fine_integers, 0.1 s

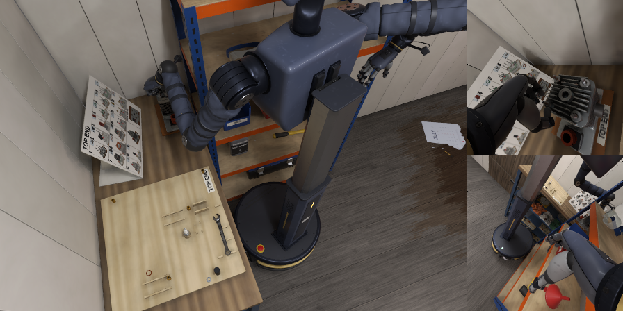R 17 -466 242, 0 0 -100, 13 99 0, 96, tips 15 -12 123, 21 106 124, 4 106 125, -13 107 122, -28 104 102. L 582 290 173, 1 1 -100, -87 -50 -1, 16, tips 17 -25 107, 17 -69 108, 7 -43 73, -10 -41 63, -22 -39 58. Base. Camera -428 561 1135, 46 -30 -83, -59 -81 -4
1706,-46615,24160,-2069,-31328,-51,9600,1497,-1198,12308,2110,10568,12423,397,10621,12529,-1253,10671,12162,-2811,10439,10221,58150,29005,17307,-27123,15635,-87,1573,1745,-2538,10677,1729,-6876,10805,653,-4347,7323,-1004,-4135,6335,-2171,-3911,5811,0,0,0

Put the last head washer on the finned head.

1696,-46603,24168,-2069,-31330,-51,9600,1493,-1193,12310,2112,10562,12425,393,10616,12531,-1256,10666,12164,-2812,10435,10223,57407,29529,20300,-26916,15988,-87,1599,1740,-2550,10671,1712,-6907,10799,654,-4324,7426,-1006,-4141,6462,-2071,-3911,5911,0,11,4
